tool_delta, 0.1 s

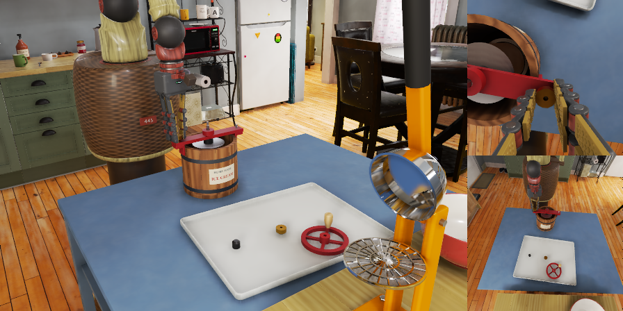R -172 387 1107, 0 100 0, -71 -1 -71, 24. Base. Camera 1435, -1 38 92, 100 3 0

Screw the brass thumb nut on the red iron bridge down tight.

R500500499500500499515 B500500500
